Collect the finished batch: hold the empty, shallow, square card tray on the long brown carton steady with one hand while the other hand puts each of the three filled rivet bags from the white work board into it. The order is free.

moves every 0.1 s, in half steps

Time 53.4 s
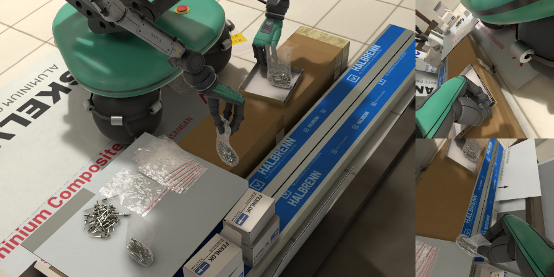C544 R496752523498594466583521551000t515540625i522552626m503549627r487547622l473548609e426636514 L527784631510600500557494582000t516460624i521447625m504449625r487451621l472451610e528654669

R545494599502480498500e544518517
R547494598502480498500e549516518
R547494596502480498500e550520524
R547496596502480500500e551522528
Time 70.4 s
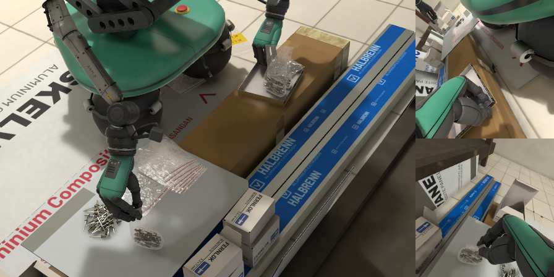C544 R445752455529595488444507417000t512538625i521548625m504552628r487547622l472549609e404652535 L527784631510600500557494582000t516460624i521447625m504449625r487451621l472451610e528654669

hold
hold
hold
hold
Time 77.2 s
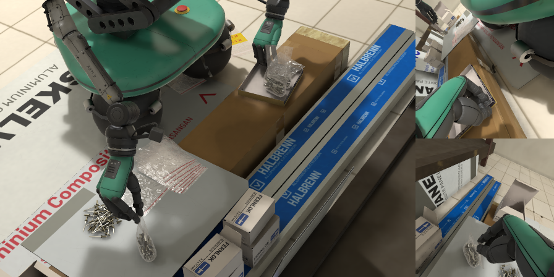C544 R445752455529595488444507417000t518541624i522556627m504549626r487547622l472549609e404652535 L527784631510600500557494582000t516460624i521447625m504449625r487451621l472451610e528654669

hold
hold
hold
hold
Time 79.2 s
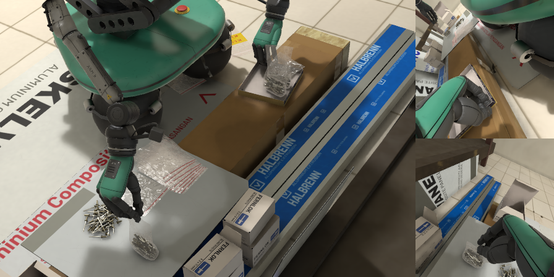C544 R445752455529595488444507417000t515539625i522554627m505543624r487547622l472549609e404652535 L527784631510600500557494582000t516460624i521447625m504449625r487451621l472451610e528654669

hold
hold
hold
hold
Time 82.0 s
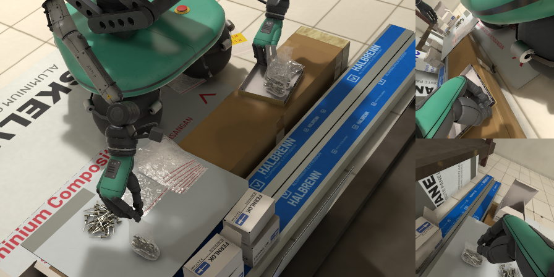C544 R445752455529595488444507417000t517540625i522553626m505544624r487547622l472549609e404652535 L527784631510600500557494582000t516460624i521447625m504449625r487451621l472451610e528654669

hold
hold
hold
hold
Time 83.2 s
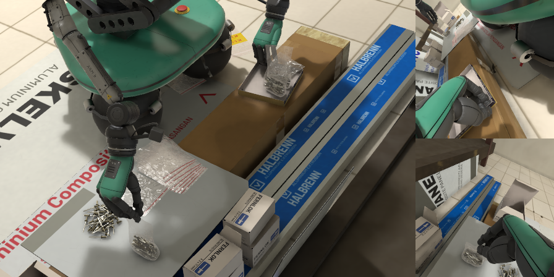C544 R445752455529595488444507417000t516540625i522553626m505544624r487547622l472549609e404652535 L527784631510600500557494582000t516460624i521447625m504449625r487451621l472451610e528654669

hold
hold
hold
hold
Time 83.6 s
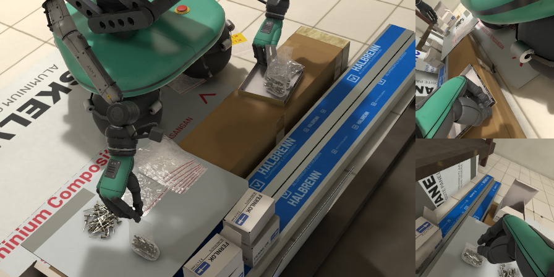C544 R445752455529595488444507417000t516539625i522554627m505544624r487547622l472549609e404652535 L527784631510600500557494582000t516460624i521447625m504449625r487451621l472451610e528654669

hold
hold
hold
hold
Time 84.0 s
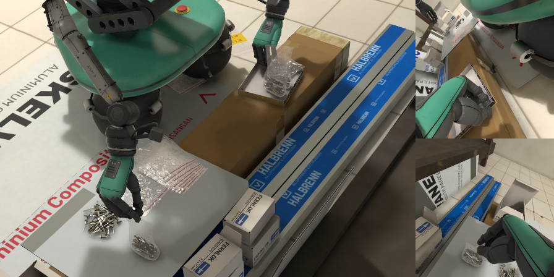C544 R445752455529595488444507417000t515539625i522554627m505544624r487547622l472549609e404652535 L527784631510600500557494582000t516460624i521447625m504449625r487451621l472451610e528654669

hold
hold
hold
hold
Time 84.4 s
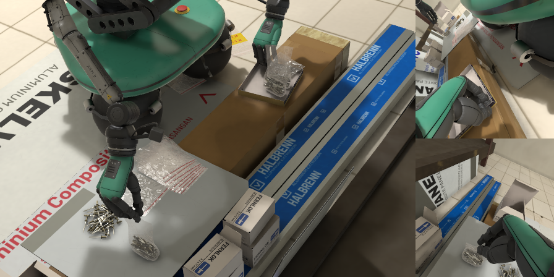C544 R445752455529595488444507417000t516540625i522554627m505544624r487547622l472549609e404652535 L527784631510600500557494582000t516460624i521447625m504449625r487451621l472451610e528654669

hold
hold
R498500500
hold
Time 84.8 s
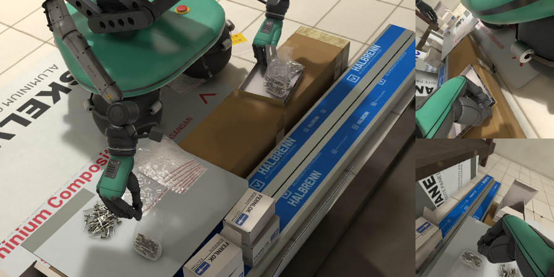C544 R445752455529595488444507417000t516542624i521550625m505544624r487547622l472549609e404652535 L527784631510600500557494582000t516460624i521447625m504449625r487451621l472451610e528654669

hold
Rt500505499i499497499m499505501r500504500l500504500
hold
Rt500504499i500498499
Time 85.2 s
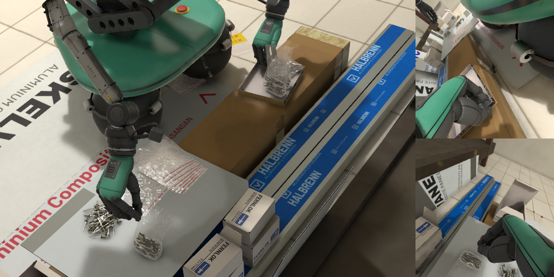C544 R445752455529595488444507417000t516541625i521551626m504546624r487549622l473550609e405652535 L527784631510600500557494582000t516460624i521447625m504449625r487451621l472451610e528654669

Rt500501499i500499499m500503501
hold
Rt500502499
Rt500504499i500499500
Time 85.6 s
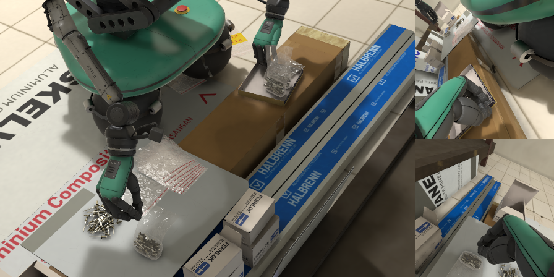C544 R445752455529595488444507417000t514540625i521549625m504550625r487551622l472553609e405652535 L527784631510600500557494582000t516460624i521447625m504449625r487451621l472451610e528654669

Rt500505498m500499499
hold
hold
Ri500498499
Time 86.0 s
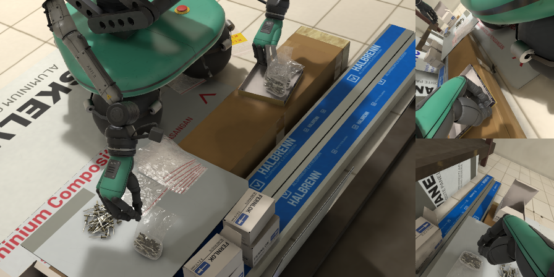C544 R445752455529595488444507417000t514541624i521551626m504550625r487551622l472553609e405652535 L527784631510600500557494582000t516460624i521447625m504449625r487451621l472451610e528654669

hold
Rt501504499
Rt501504499
hold
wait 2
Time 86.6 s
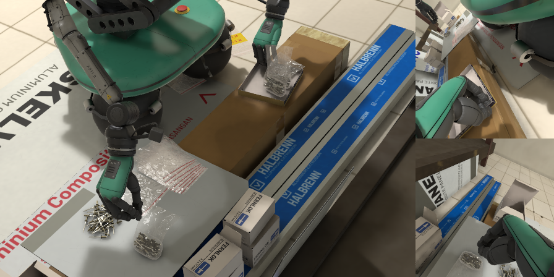C544 R445752455529595488444507417000t514540624i521549625m504549624r487551622l472553609e405652535 L527784631510600500557494582000t516460624i521447625m504449625r487451621l472451610e528654669

hold
Ri500501500
hold
hold
Rt501504499
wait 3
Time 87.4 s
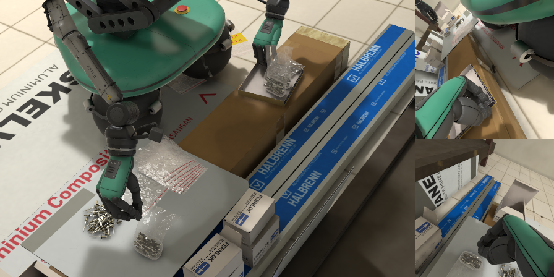C544 R445752455529595488444507417000t514540624i521549625m504549624r487551622l472553609e405652535 L527784631510600500557494582000t516460624i521447625m504449625r487451621l472451610e528654669

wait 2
Ri501501500
Rt500503498
hold
Ri500502500
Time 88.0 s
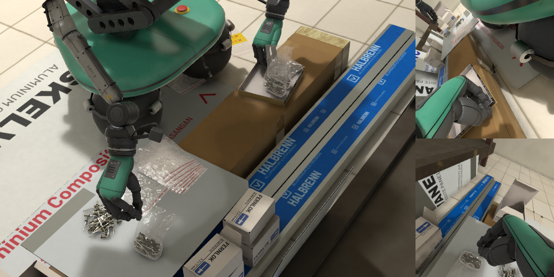C544 R445752455529595488444507417000t514539623i522549625m504549624r487551622l472553609e405652535 L527784631510600500557494582000t516460624i521447625m504449625r487451621l472451610e528654669

Ri500502500
Ri500502500
hold
hold
hold
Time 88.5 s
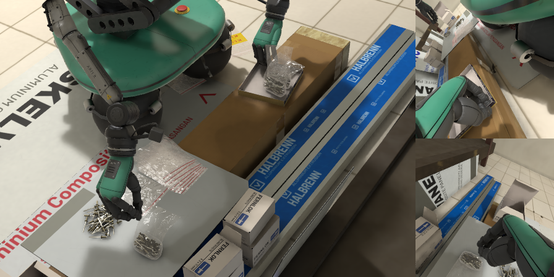C544 R445752455529595488444507417000t514539623i522549625m504549624r487551622l472553609e405652535 L527784631510600500557494582000t516460624i521447625m504449625r487451621l472451610e528654669

hold
hold
hold
hold
hold
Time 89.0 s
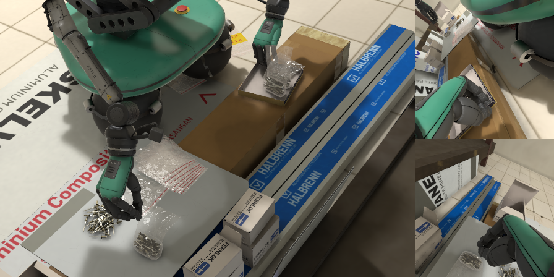C544 R445752455529595488444507417000t514539623i522549625m504549624r487551622l472553609e405652535 L527784631510600500557494582000t516460624i521447625m504449625r487451621l472451610e528654669

hold
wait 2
Rt501504499
hold
hold
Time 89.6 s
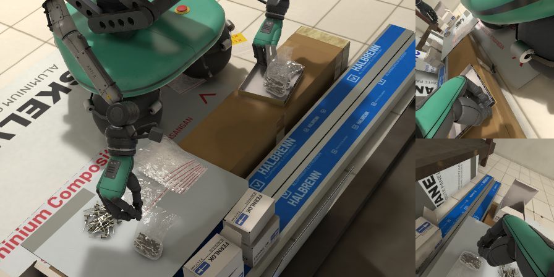C544 R445752455529595488444507417000t514539623i522549625m504549624r487551622l472553609e405652535 L527784631510600500557494582000t516460624i521447625m504449625r487451621l472451610e528654669

hold
hold
hold
hold
hold
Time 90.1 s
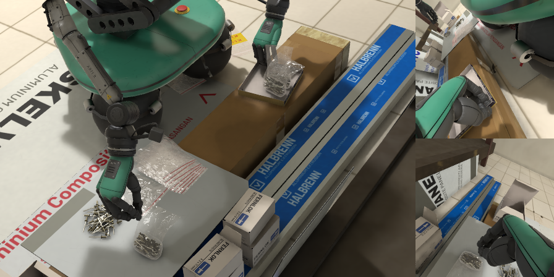C544 R445752455529595488444507417000t514540623i522549625m504549624r487551622l472553609e405652535 L527784631510600500557494582000t516460624i521447625m504449625r487451621l472451610e528654669

hold
hold
hold
hold
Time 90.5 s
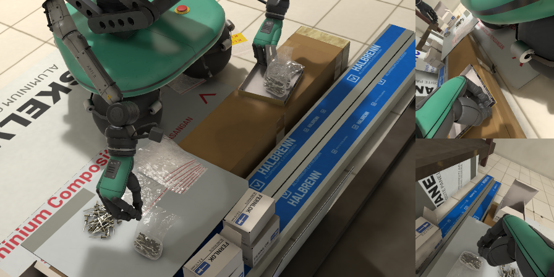C544 R445752455529595488444507417000t514540623i522549625m504549624r487551622l472553609e405652535 L527784631510600500557494582000t516460624i521447625m504449625r487451621l472451610e528654669

hold
hold
hold
hold
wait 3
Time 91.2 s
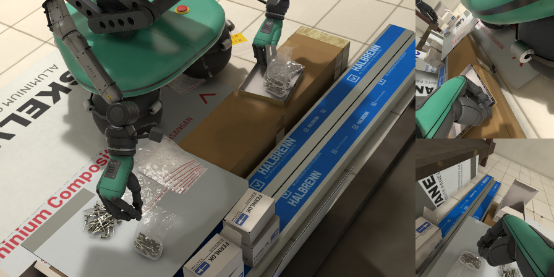C544 R445752455529595488444507417000t514540623i522549625m504549624r487551622l472553609e405652535 L527784631510600500557494582000t516460624i521447625m504449625r487451621l472451610e528654669

hold
hold
hold
hold
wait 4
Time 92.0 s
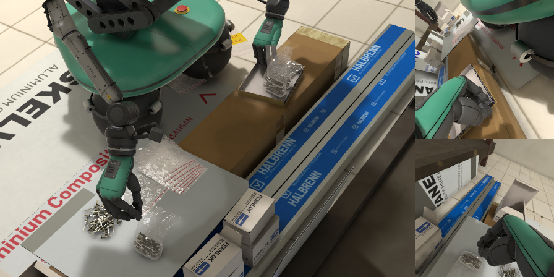C544 R445752455529595488444507417000t514540623i522549625m504549624r487551622l472553609e405652535 L527784631510600500557494582000t516460624i521447625m504449625r487451621l472451610e528654669

hold
hold
hold
hold
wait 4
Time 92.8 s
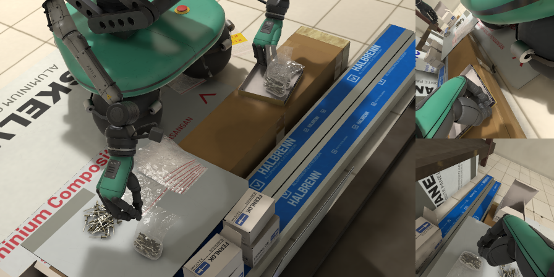C544 R445752455529595488444507417000t514540623i522549625m504549624r487551622l472553609e405652535 L527784631510600500557494582000t516460624i521447625m504449625r487451621l472451610e528654669

hold
hold
hold
hold
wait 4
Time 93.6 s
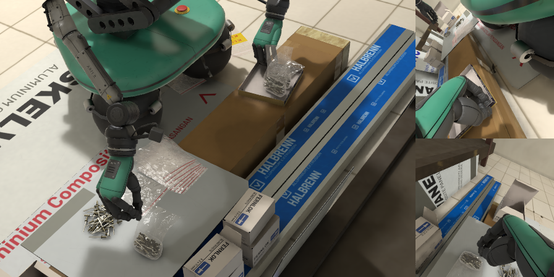C544 R445752455529595488444507417000t514540623i522549625m504549624r487551622l472553609e405652535 L527784631510600500557494582000t516460624i521447625m504449625r487451621l472451610e528654669

hold
R503506514498502500500t500502499i500502500m500501500r500501500l500501500
R506512527496502503500t500489502i502516503m500513503r500511502l497512503
R505518536495502503500t500468503i502537504m499532504r499531503l497532502
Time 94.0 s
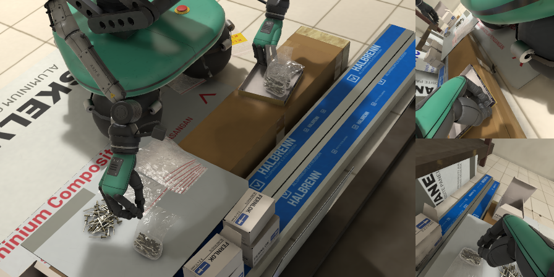C544 R446754458528595486444505418006t514535624i522554627m504556626r487557623l470560611e405653537 L527784631510600500557494582000t516460624i521447625m504449625r487451621l472451610e528654669

R505518536495502503500t500457501i501551500m500541501r499542500l500536498
R506518540495504503500t500465499i499534499r501532498l502531494
R508518537495504503500i498516497
R507516533494502501500t501493498i499510497m500510498r501508498l502508497
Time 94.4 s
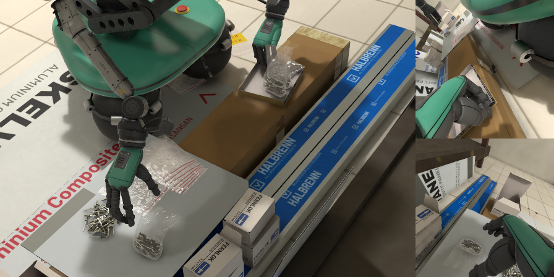C544 R447758466525595482441500419084t514495625i522594627m504593626r487595622l471596607e406656542 L527784631510600500557494582000t516460624i521447625m504449625r487451621l472451610e528654669

R504514528496502501500t501499499l501504498
R502508518i500508498
R501504506i500505498
R500514502
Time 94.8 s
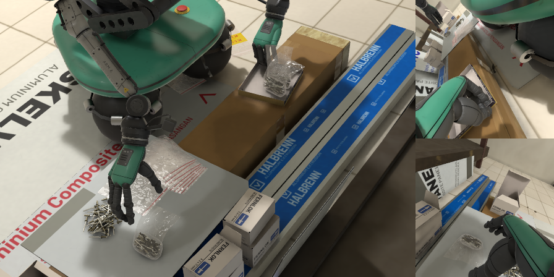C544 R447760469525595481441499419090t515495624i521601626m504599625r487599622l472598606e407657544 L527784631510600500557494582000t516460624i521447625m504449625r487451621l472451610e528654669

R500528502i500499499
R500534502i500497500
R500534500
R500532500498500500500
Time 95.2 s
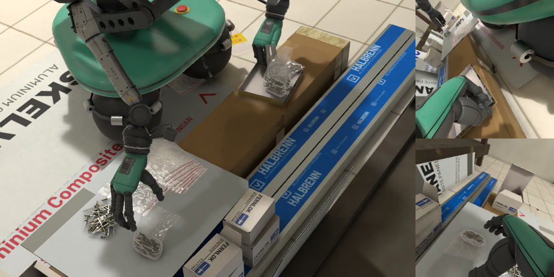C544 R447767469525595481441499419089t515495624i521599625m504599625r487599622l472598606e415659544 L527784631510600500557494582000t516460624i521447625m504449625r487451621l472451610e528654669

R500528500
R498524500
R500518502
R500508502
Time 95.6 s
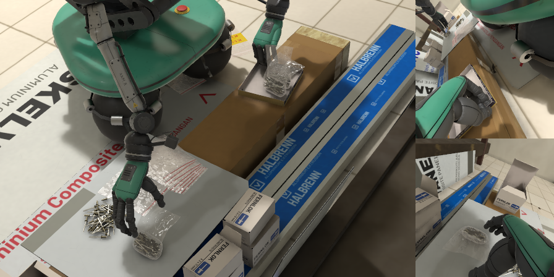C544 R447772469525595480441498419089t515495624i521599625m504599625r487599622l472598606e426658542 L527784631510600500557494582000t516460624i521447625m504449625r487451621l472451610e528654669

hold
hold
R498498500
hold
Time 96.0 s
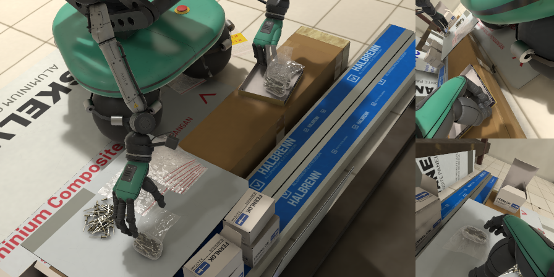C544 R447773469525595480441498419089t515495624i521599625m504599625r487599622l472598606e427658541 L527784631510600500557494582000t516460624i521447625m504449625r487451621l472451610e528654669

hold
hold
hold
hold
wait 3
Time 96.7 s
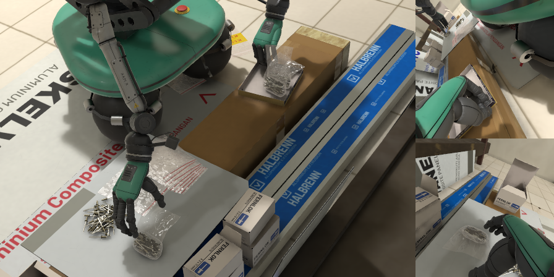C544 R447773469525595480441498419089t515495624i521599625m504599625r487599622l472598606e427658541 L527784631510600500557494582000t516460624i521447625m504449625r487451621l472451610e528654669

hold
hold
R498496498502500502500t500504501i500498501m500499501r500498500l500499501
R497496496t500509502i499495501m500497501r500495500l500496502
R495496495502500502500t500505500i500495500m500495500
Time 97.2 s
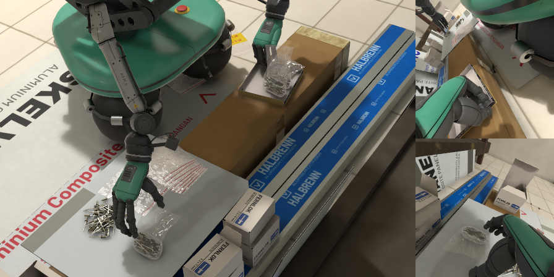C544 R447772468524595481441499419084t515498625i521597626m504598626r487597622l472597606e427658541 L527784631510600500557494582000t516460624i521447625m504449625r487451621l472451610e528654669

R495496495t500503500r500495500
R497494495502498500500i500498499m500496499r500496500l500497501
R499494494502498500500t500503500i500496500m500495500r500495500l500496502
R497496496502498500500i500495500m500495500r500495500
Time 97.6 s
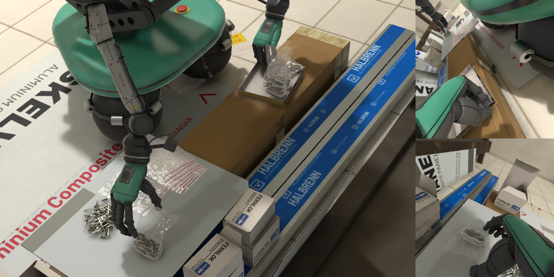C544 R446772467524596483442500419075t515502625i521592625m504592625r487591622l472592608e427658540 L527784631510600500557494582000t516460624i521447625m504449625r487451621l472451610e528654669

R499496496t500506499i500495500m500495500r500495500l500494501
R499494496502500500500t500503500i500495500m500495500r500495500l500496500
R499490494502500500500t500503500i500495500m500495500r500495500l500498500
R497488495502498502500t500505500i500495500m500495500r500496500l499501499
